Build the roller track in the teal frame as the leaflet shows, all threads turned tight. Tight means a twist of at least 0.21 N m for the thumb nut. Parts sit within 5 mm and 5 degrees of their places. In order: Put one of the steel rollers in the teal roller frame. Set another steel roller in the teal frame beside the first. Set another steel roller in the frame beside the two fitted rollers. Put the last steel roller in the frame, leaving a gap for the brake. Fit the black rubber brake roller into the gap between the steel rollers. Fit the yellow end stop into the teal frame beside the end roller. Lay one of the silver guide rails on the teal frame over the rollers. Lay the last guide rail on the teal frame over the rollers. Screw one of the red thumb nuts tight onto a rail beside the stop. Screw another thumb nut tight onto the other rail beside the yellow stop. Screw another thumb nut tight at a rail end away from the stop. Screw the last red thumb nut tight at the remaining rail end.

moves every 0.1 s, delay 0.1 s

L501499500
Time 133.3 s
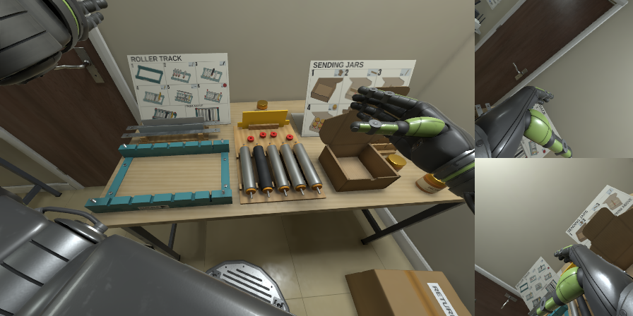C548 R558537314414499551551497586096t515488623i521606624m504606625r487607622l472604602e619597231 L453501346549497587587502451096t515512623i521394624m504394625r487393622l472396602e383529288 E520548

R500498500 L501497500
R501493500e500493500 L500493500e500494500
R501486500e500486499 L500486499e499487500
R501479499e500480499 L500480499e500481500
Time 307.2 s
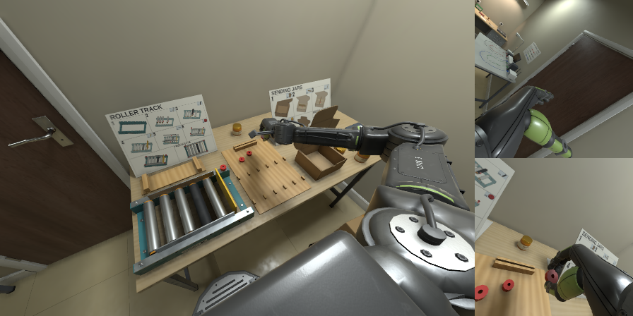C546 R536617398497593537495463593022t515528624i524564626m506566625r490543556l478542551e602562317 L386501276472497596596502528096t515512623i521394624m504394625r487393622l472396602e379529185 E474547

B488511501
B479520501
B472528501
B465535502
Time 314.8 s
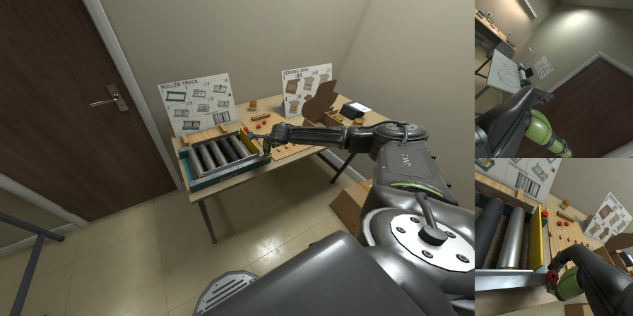C546 R541636389500600501510500600022t514529624i524564626m506567625r490543556l478542551e597564321 L386501276472497596596502528096t515512623i521394624m504394625r487393622l472396602e379529185 E474547

Rt499497500i500503500m500503500
Rt499495500i500505500m500505500
Rt500494500i500506500m500505500r500498503l500499504
Rt501496500r500499503l500499503
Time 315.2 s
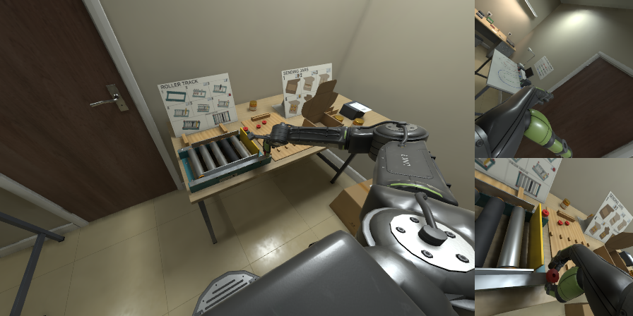C546 R541636389500600500510500600032t513524624i524569625m506572625r490543556l478541551e597564321 L386501276472497596596502528096t515512623i521394624m504394625r487393622l472396602e379529185 E474547

Rt502499500i500502500m501499500r500498506l501498506
R500498501r500499503l500499503
R501498509i500499500l500500503
R500497516m500499500r500500502l500500502
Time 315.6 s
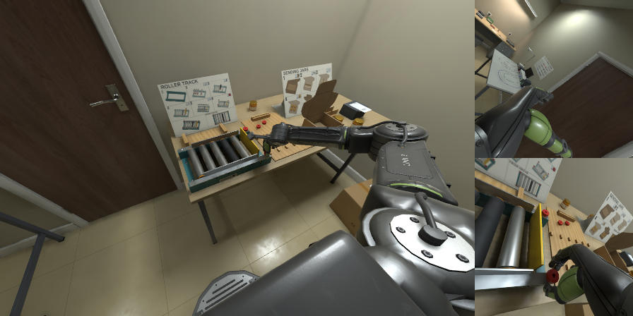C546 R541636390500600500510500600034t515522624i524571625m507571625r490541561l478540556e597564322 L386501276472497596596502528096t515512623i521394624m504394625r487393622l472396602e379529186 E474547

R491497513
R482497504t500506499r500500502
R483498486t501510499r500500502l501500501
R493499470t501507499r500500502
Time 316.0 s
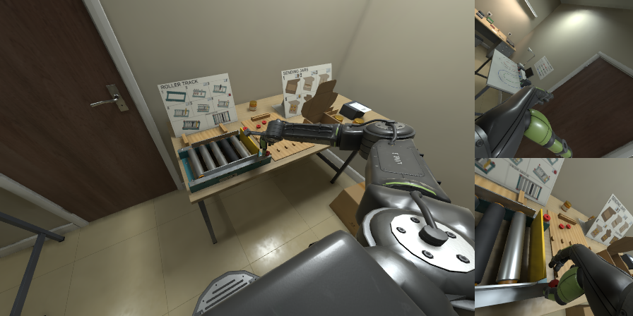C546 R535636391500600500509500600034t515522624i524571625m506571625r490541564l478540558e593565324 L386501276472497596596502528096t515512623i521394624m504394625r487393622l472396602e379529185 E474547

R510499474t500501500l501500501
R522498487r500499501
R530501495r500499501
R532502499m497488497
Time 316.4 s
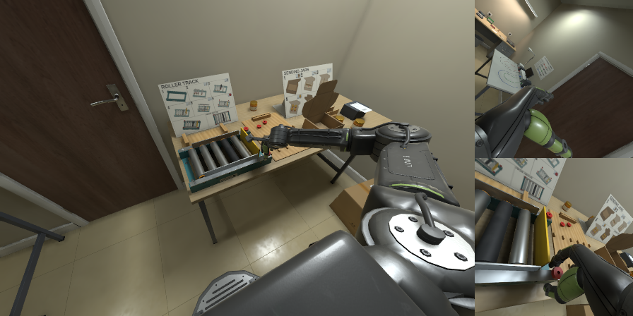C546 R541635385499600501508499600040t515524624i525574626m508583628r490540565l479539559e601564319 L386501276472497596596502528096t515512623i521394624m504394625r487393622l472396602e380530185 E474547

R524502512m498484496e503496498
R512502525i497490499m499490497e490497509
R492499523i498494499m500499500e483501514
R479499511i499499500m500503501
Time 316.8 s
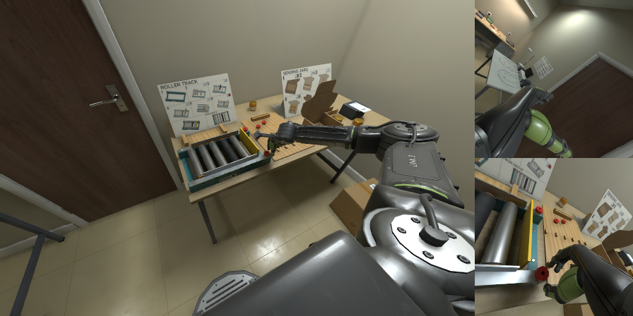C546 R545636393499600500509500600031t514523624i524570625m506567624r490540566l479539559e598563321 L386500276472497596596502528096t515512623i521394624m504394625r487393622l472396602e378529186 E474547

R472499504t501500500i500501500
R470498500t507503500
R478498485t512510500
R492499471t508510499
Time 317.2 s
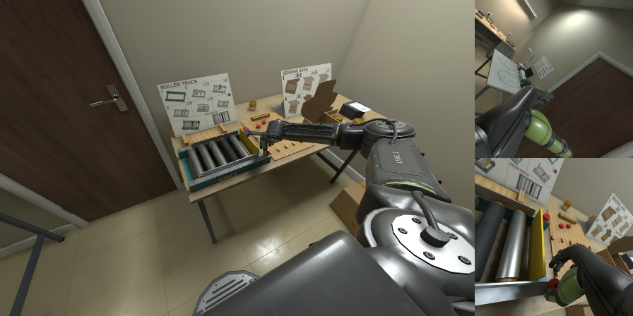C546 R535636391500600500509500600034t515521624i523571625m506570625r490540566l479539559e593564324 L386501276472497596596502528096t515512623i521394624m504394625r487393622l472396602e379529186 E474547

R509499475t501502500
R522499488
R530500495t497498500
R533501498m498490498
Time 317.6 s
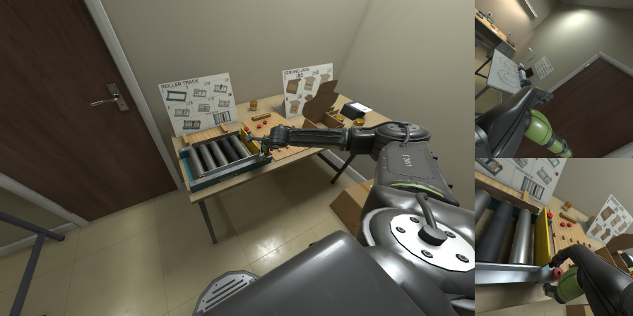C546 R541635385499600501508499600040t516523624i525575626m508582627r490540566l479539559e601563319 L386501276472497596596502528096t515512623i521394624m504394625r487393622l472396602e380529185 E474547

R524502511m498485497
R512502525i497489499
R492499524i499494499m500499500
R478499512i500499500m500503501e480502515
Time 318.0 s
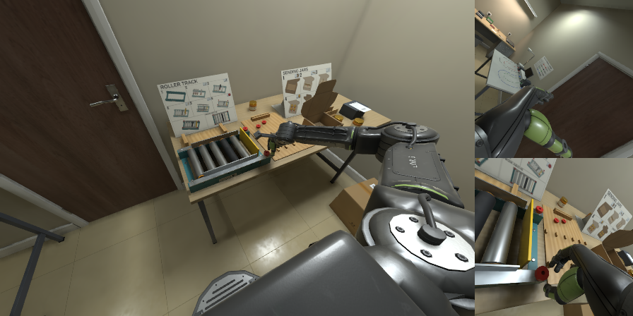C546 R545636393499600500509500600031t514522624i523570625m506568624r490540566l479539559e598564321 L386500276472496596596502528096t515512623i521394624m504394625r487393622l472396602e378529186 E474547

R472499504e480502514
R471498499501500500500t508504501e482503512
R478498484t512511501e494502504
R492499471t508511500
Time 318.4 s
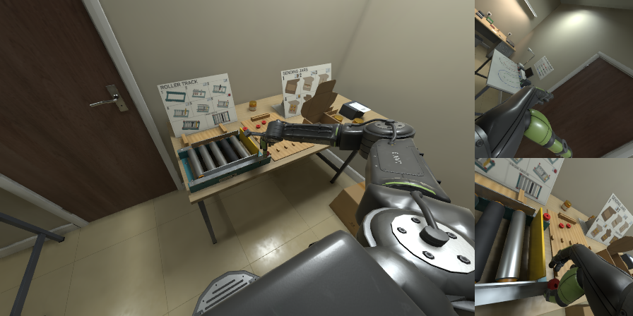C546 R535636391500600500509500600034t515521625i524570625m506571625r490540566l479539559e593564324 L386501276472497596596502528096t515512623i521394624m504394625r487393622l472396602e379529185 E474547

R509499475t501503500
R522499488t498499500
R531500495
R533501498m498489498
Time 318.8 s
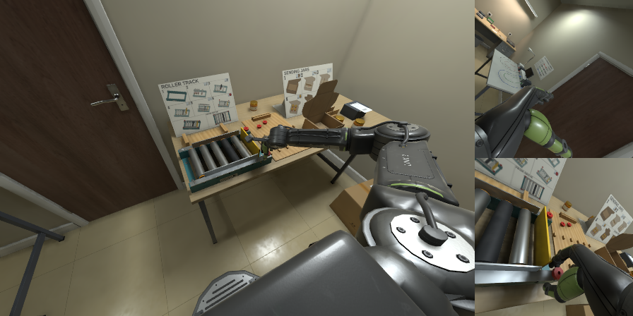C546 R541635385500600501509499600040t516524625i525574626m507582627r490540566l479539559e601563319 L386501276472497596596502528096t515512623i521394624m504394625r487393622l472396602e380529185 E474547

R524502512m498485497
R512501525i497489499
R492499523m500500499
R478499512i500499500m501503501
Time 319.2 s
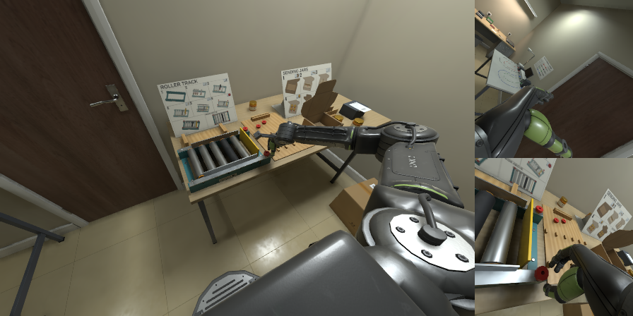C546 R545636393500600500510500600031t514523625i523570625m506568624r490540566l479539559e598564321 L386500276472496596596502528096t515512623i521394624m504394625r487393622l472396602e378529186 E474547

R472499504
R470498499t508504500i500501500e482502512
R478498485t512510500i500501500e494500504
R492499471t508510499e508497495
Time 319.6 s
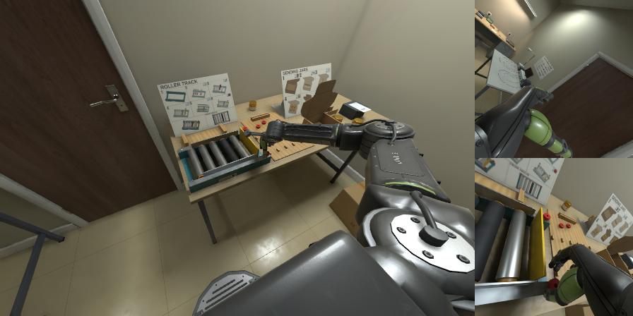C546 R535636391500600500509500600034t515522625i523570625m507571626r490540566l479539559e593565324 L386501276472497596596502528096t515512623i521394624m504394625r487393622l472396602e379529186 E474547

R509500474t501502500
R522498488t498499500
R530500495
R533501499m497490497
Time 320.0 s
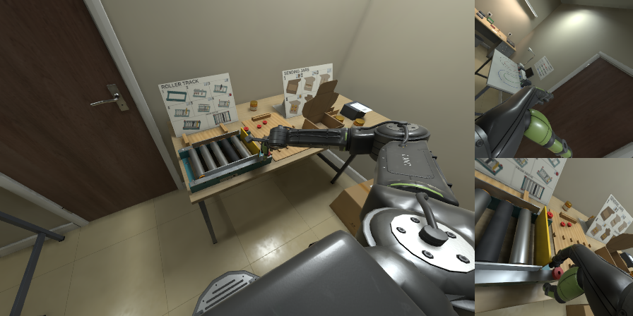C546 R541636385500600501509499600040t516523624i525574626m509582628r490540566l479539559e600563319 L386501276472497596596502528096t515512623i521394624m504394625r487393622l472396602e380530185 E474547

R525502512m497485496
R512502525i498490499m498490497
R492499523i499494499m500499500
R478498512i500499500m500502501
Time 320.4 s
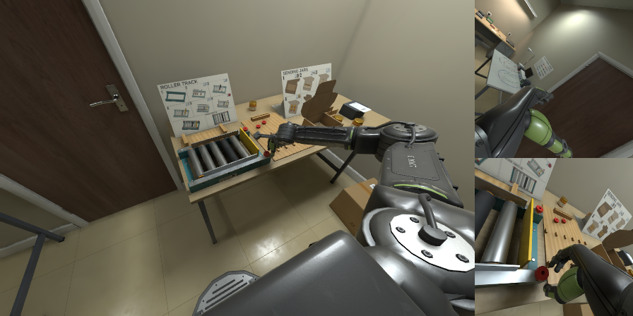C546 R545636393500600500510500600031t514522624i524570625m506568624r490540566l479539559e598564321 L386501276472496596596502528096t515512623i521394624m504394625r487393622l472396602e378530186 E474547

R472499504m501503501
R470498499t507504500i500501500
R478498485t512510500
R493499471t507510499e508497495
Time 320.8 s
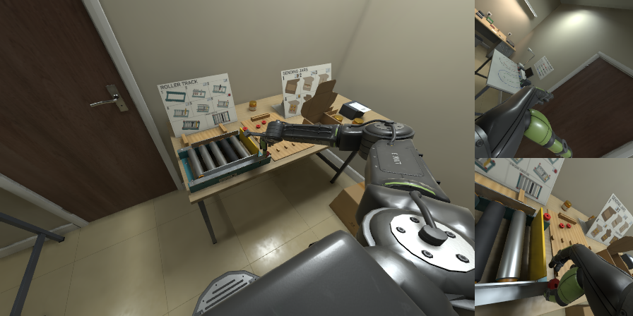C546 R535636391500600500509500600034t515521624i524570625m506570625r490540566l479539559e593565324 L386501276472497596596502528096t515512623i521394624m504394625r487393622l472396602e379529186 E474547

R510499475t501502500
R522498488t498500500
R530500495t498498500
R533501498m497490498
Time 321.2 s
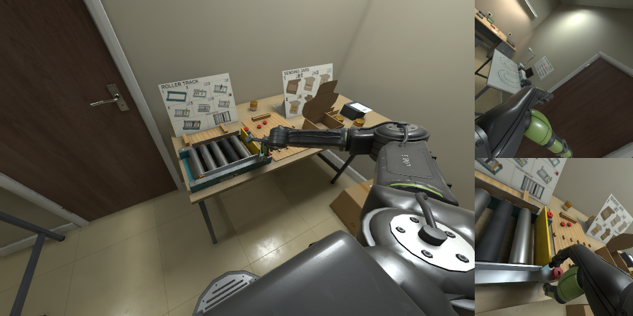C546 R541636385500600501509499600040t516523624i525574626m508582627r490540566l479539559e600563319 L386501276472497596596502528096t515512623i521394624m504394625r487393622l472396602e380530185 E474547

R524502512m497485497
R512502524i497490499m499490497
R492499515i499494499m500499499
R479499496i500499500m501503501
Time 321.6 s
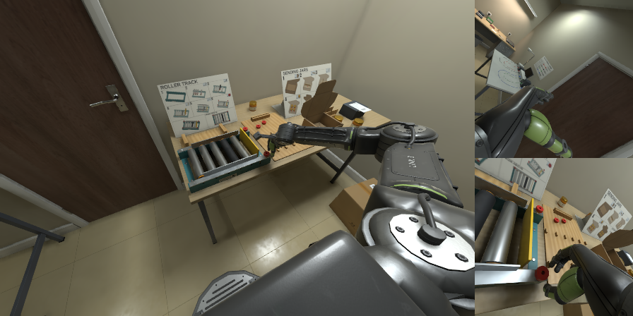C546 R545637391500600500509500600031t515523624i523570625m506567624r490540566l479539559e598564320 L386501276472497596596502528096t515512623i521394624m504394625r487393622l472396602e378530186 E474547

R483499490
Rm500502501
Ri500501500
R501499499
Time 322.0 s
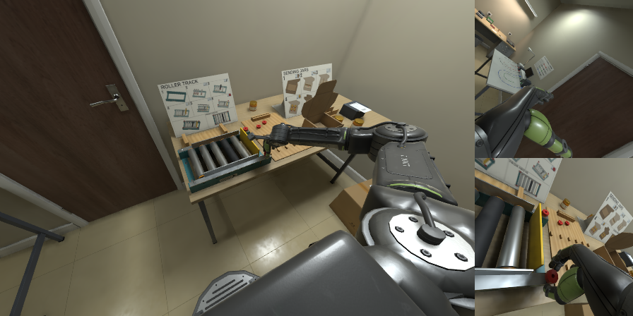C546 R541637389500600500510500600033t515523624i524570625m506571625r490540566l479539559e598564321 L386501276472497596596502528096t515512623i521394624m504394625r487393622l472396602e379530185 E474547

R501499501
R501499508
R499499515
R489499512e486500510
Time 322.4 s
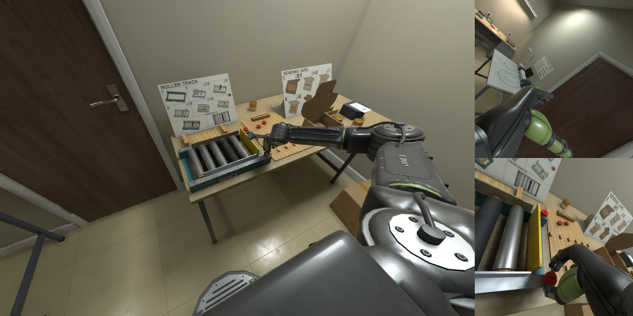C546 R541637392500600500510500600039t514517625i524571625m506571625r490540566l479539559e596565322 L386501276472497596596502528096t515512623i521394624m504394625r487393622l472396602e379530186 E474547

R481498504t501507500e486498510
R483498486t502511500
R493499470
R510499474t500501500
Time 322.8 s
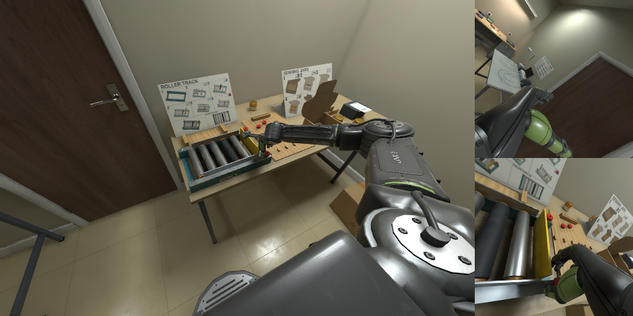C546 R535637387500600500510500600031t515525625i524571625m506571625r490540566l479539559e595564323 L386501276472497596596502528096t515512623i521394624m504394625r487393622l472396602e379529185 E474547

R522499488t500498500
R530501495m499495499
R532501498m498488497
R524502512m498485497
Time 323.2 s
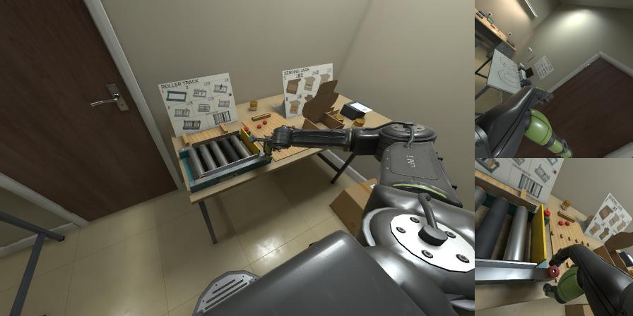C546 R544636385500600501509499600040t515523625i526580626m507576626r490540566l479539559e602563317 L386501276472497596596502528096t515512623i521394624m504394625r487393622l472396602e380530185 E474547

R512502526i497489499m499490497
R492499523m500499500
R478498511i500499500m500503501
R472499504
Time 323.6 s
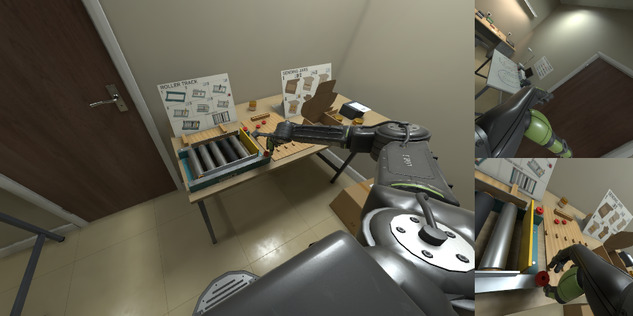C546 R543637393501600500510500600035t509520624i523570625m506569625r490540566l479539559e596564322 L386501276472497596596502528096t515512623i521394624m504394625r487393622l472396602e378529186 E474547

R470498499t507504500
R477498485t511510500e493499505
R492499471t507510499
R510499475t501502500
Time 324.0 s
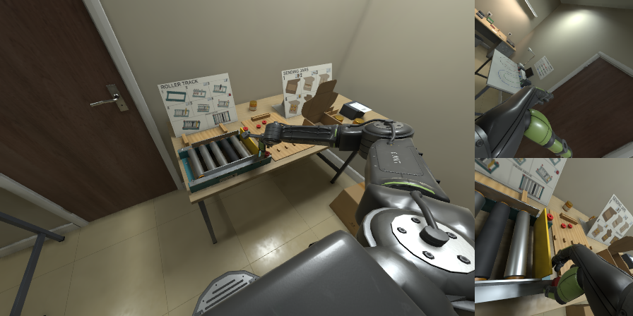C546 R535637387500600500509500600032t517523624i524570625m506571625r490540566l479539559e595564323 L386501276472497596596502528096t515512623i521394624m504394625r487393622l472396602e379529185 E474547

R523499487t499500500
R531500495
R533501498t498499500m498489497
R524502512t499499500m498485497
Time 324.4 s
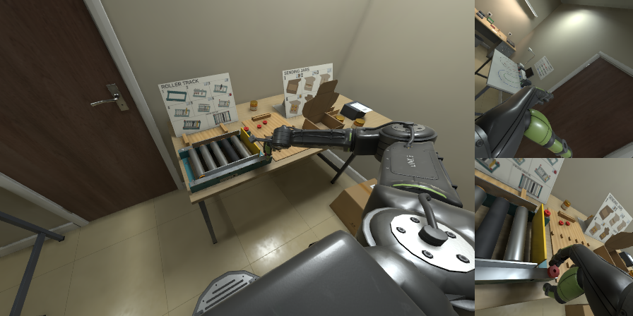C546 R544636385500600501509499600039t516524624i526580626m506575626r490540566l479539559e602563317 L386501276472497596596502528096t515512623i521394624m504394625r487393622l472396602e380530185 E474547

R511502526i497489499
R492499523m500499500
R478499511i500499500m501502501
R472499504m501503501
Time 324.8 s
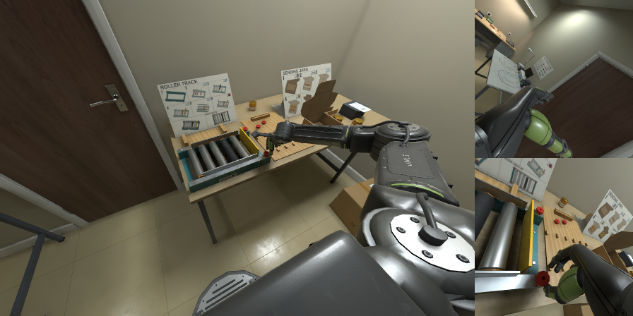C546 R543637393501600500510500600034t509520624i523569625m506569625r490540566l479539559e596564322 L386501276472497596596502528096t515512623i521394624m504394625r487393622l472396602e379529186 E474547

R470498499t507503500
R478498485t512510500i500501500m500501500e493499505
R492498471t508510500
R509499475t501503500
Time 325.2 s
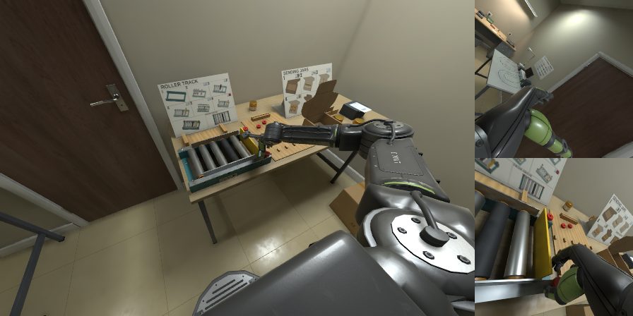C546 R535637387500600500509500600032t517523624i524571625m507571625r490540566l479539559e595564323 L386501276472497596596502528096t515512623i521394624m504394625r487393622l472396602e379529185 E474547

R522499488t499500500
R530500494t498499500
R534501498m497491498
R528503513t499499500m496484497
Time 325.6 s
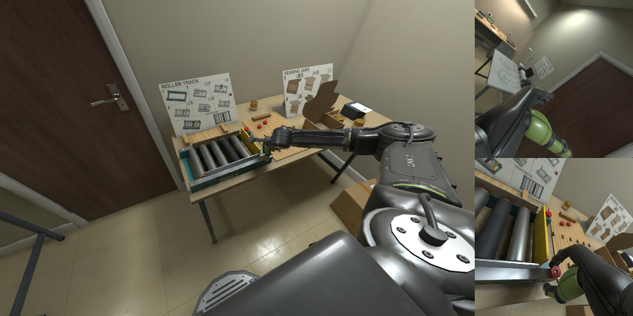C546 R542636385499600501507499600040t516524624i526575626m509582627r490540566l479539559e602563318 L386501276472497596596502528096t515512623i521394624m504394625r487393622l472396602e380529185 E474547

R521503527m497483496
R500501523i497494499m499493498
R480499512i500498500m500501500
R472499504i500499500m500504501
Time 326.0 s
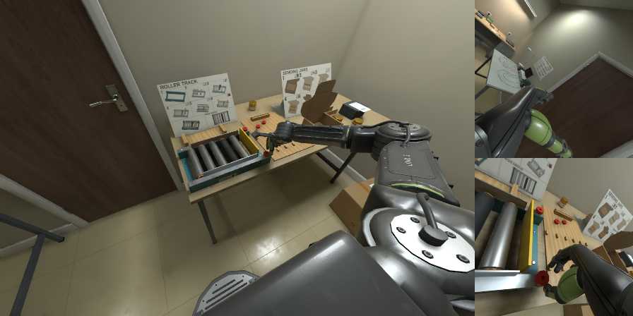C546 R543637393500600500510500600033t509521624i523570625m506567624r490540566l479539559e596564322 L386500276472497596596502528096t515512623i521394624m504394625r487393622l472396602e378529186 E474547

R469498499t506502500i500501500
R474498484t513505501i500501500m500502501e493499505
R482497470t518508501
R505498475t510506500
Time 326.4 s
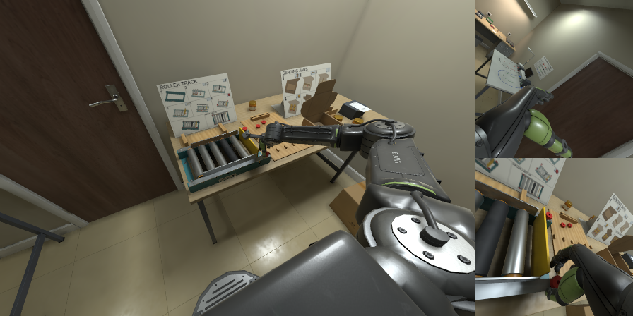C546 R535637387500600500509500600033t514523624i523571625m506571625r490540566l479539559e594564323 L386501276472497596596502528096t515512623i521394624m504394625r487393622l472396602e379529185 E474547

R521499488t502501500
R530500494t499498501
R535501498m498491497
R528502513m497485496
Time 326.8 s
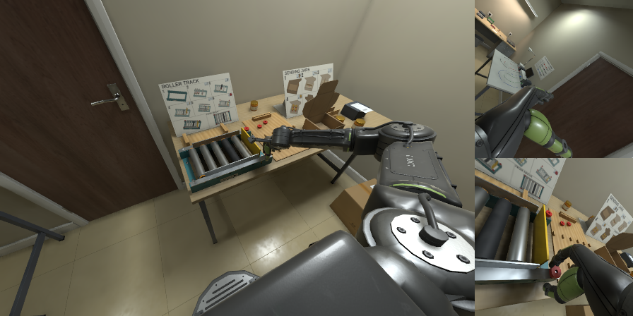C546 R542636384499600501507499600041t516523625i527575626m508582627r490540566l479539559e602563318 L386501276472497596596502528096t515512623i521394624m504394625r487393622l472396602e380529185 E474547

R520503527i497495500m497483496
R498501523i497494499m499494498
R480499512i500498500m500501501
R472499504m501504502
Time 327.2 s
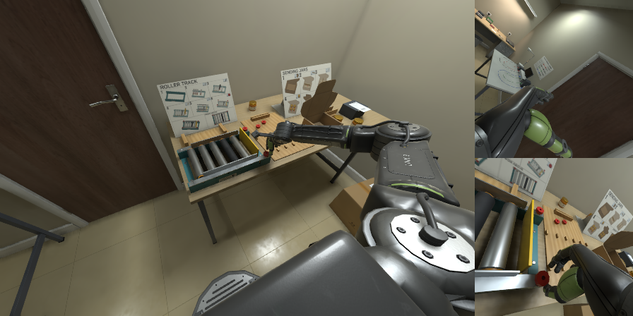C546 R543637393500600500510500600034t509520625i523570625m506567624r490540566l479539559e596564322 L386500276472497596596502528096t515512623i521394624m504394625r487393622l472396602e378529186 E474547

R470498499i500501500e482502512
R474497483t513506500e493499505
R482496470t520508501
R506499475500501500500
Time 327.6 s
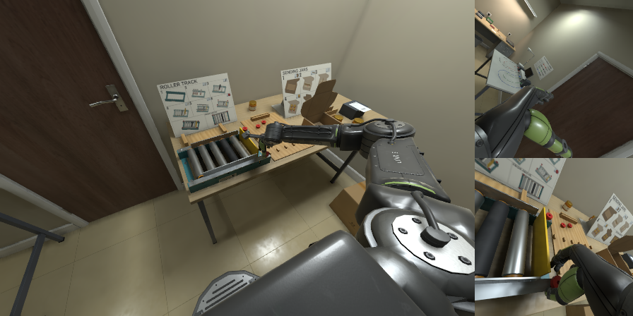C546 R535637387500600500509500600033t515523624i523571625m507570626r490540566l479539559e594564323 L386501276472497596596502528096t515512623i521394624m504394625r487393622l472396602e379529185 E474547

R522499488t501500500
R531500495t498499500
R536501499m498493498
R532503514m495487496
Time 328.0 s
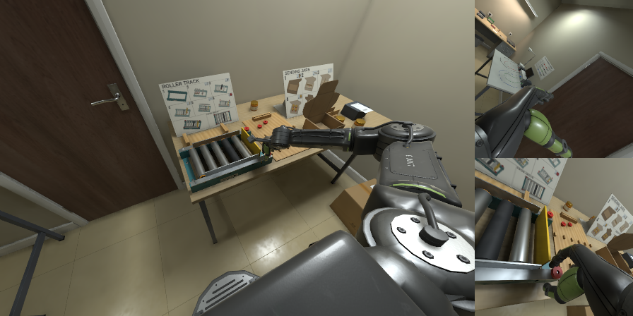C546 R542635385498600501507499600039t516523624i525573626m510583628r490540566l479539559e602562318 L386501276472497596596502528096t515512623i521394624m504394625r487393622l472396602e380529185 E474547

R523504526499502498500m496483496
R500503514499494499500i498495499m498493498
R481499496500485500500i500499500m499501501
R483498491500481500500m500504501
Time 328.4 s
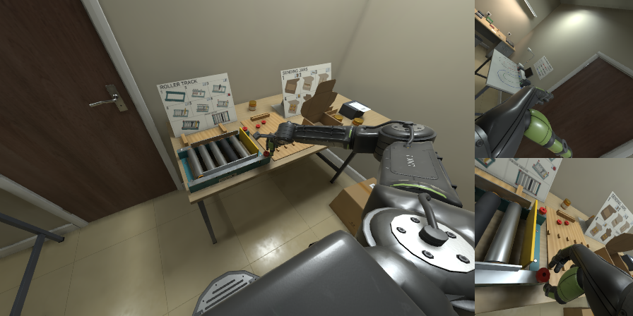C546 R542637390499600500498500600031t515523624i523570625m506567624r490540566l479539559e599563320 L386500276472497596596502528096t515512623i521394624m504394625r487393622l472396602e378529185 E474547

R494498495501481500500
R500498499501481500500e506493496
R502499499500482500500
R502498500500489500500
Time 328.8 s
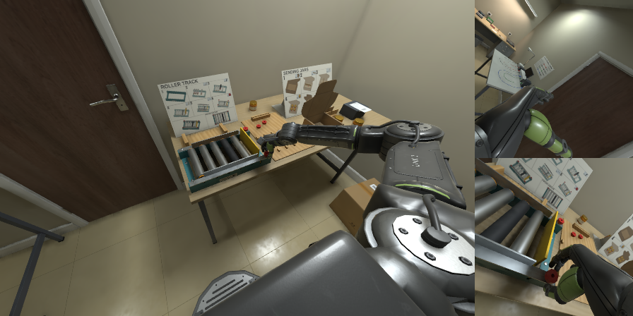C546 R541636389500600500470500595033t515523624i524571625m506571625r490540566l479539559e602561318 L386501276472497596596502528096t515512623i521394624m504394625r487393622l472396602e379529186 E474547

hold
hold
hold
R500498499t500504500i500495500m500496500
hold
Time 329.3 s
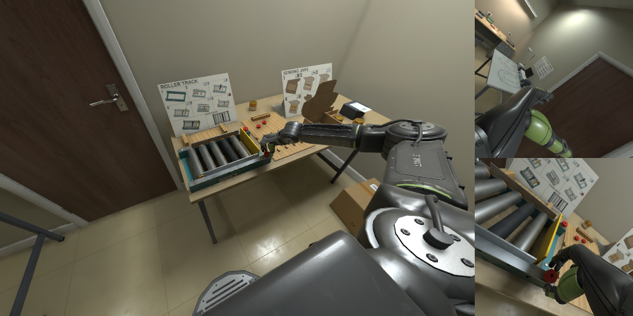C546 R541637389500600500467500594033t515523624i524571625m506571625r490540566l479539559e602561318 L386501276472497596596502528096t515512623i521394624m504394625r487393622l472396602e379529185 E474547

R501498500t500504500i500495500m500496500
Rt500504500i500495500m500496500
Rt500499500i500499500m500495500
Rt500501500i500499500m500499500
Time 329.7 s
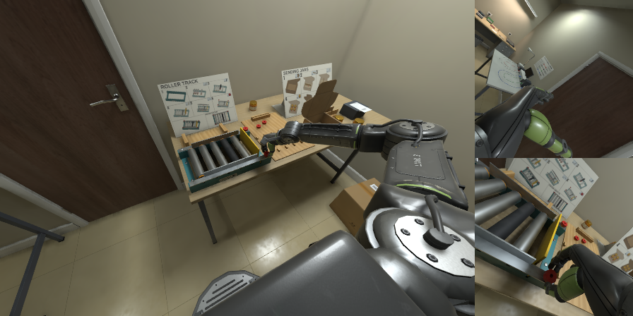C546 R542636389500600500467500594025t515525625i524566626m506566626r490540566l479539559e602561318 L386501276472497596596502528096t515512623i521394624m504394625r487393622l472396602e379529185 E474547

Rt500511497i499494498m500496498r500500499l500500499
Rt501522493i498490496m500492496r500500497l500500497
Rt501521494i499490497
Ri499490497m499492497r500500497
Rt501520494m499491497r500500497l501501498
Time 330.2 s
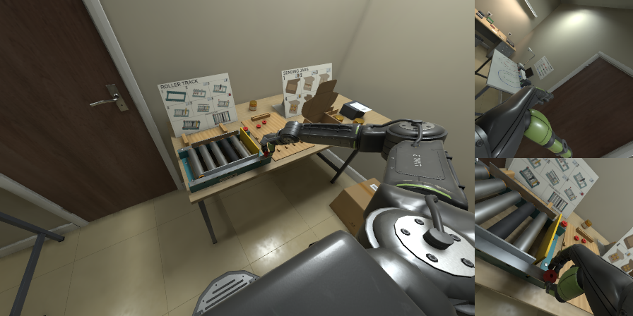C546 R542636389500600500467500594022t516528624i524564625m506565625r490540563l479540557e602561318 L386501276472497596596502528096t515512623i521394624m504394625r487393622l472396602e379529185 E474547

R500498499l501501498
R500498499500501500500r500500497l501501498
R500498499500507500500r500500497l500500498
R500499499500514500500
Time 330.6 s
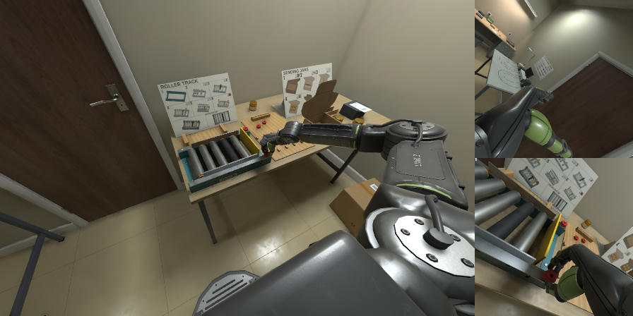C546 R542636389500600500471500596021t515528624i524564625m506565625r490540559l479541554e601561318 L386501276472497596596502528096t515512623i521394624m504394625r487393622l472396602e379529185 E474547

R500498499500518500500r500501498l500500498
R501498499500519500500
R501498499501519500500t505521493i497489497m500491496r500501498l500501498
R501498499501519500500t507524492i497488496m500489495r499501499
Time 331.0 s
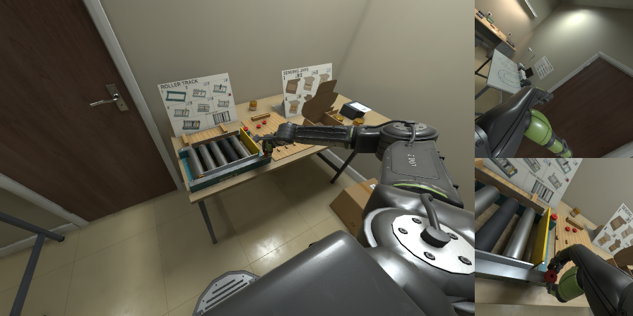C546 R541636389500600500498500600021t510529624i525563625m506565625r490541557l479541552e599563320 L386501276472497596596502528096t515512623i521394624m504394625r487393622l472396602e379529185 E474547

R502498499500519500500t510526491i497487496m500487495
R502498499500518500500t511527491r499502499
R502498499500512500500t513527490m499486494
hold
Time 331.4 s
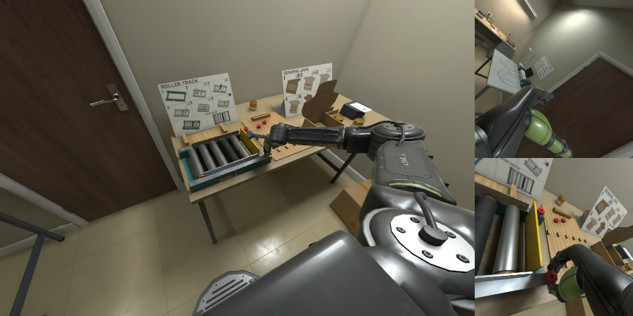C546 R541636389499600501520499598020t509529623i525563625m507566625r490542556l478541551e596564322 L386501276472497596596502528096t515512623i521394624m504394625r487393622l472396602e379529185 E474547

hold
R502498499499508499500t515526490
R502498499499515499500e490499507
R502498499500518500500t516526490i496486495
